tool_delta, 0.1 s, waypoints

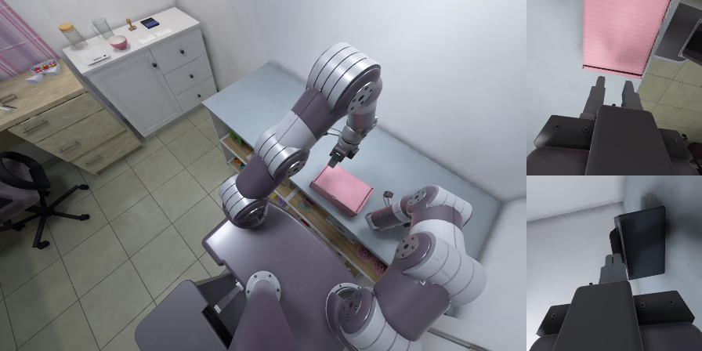R 647 694 194, 97 8 22, -8 100 -2, 0. L 288 615 372, 0 100 0, -66 0 -75, 30. Base. Camera 787, 0 89 45, 100 0 0

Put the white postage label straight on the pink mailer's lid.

R500466492500500500499 L500500500500500499500 B500500500
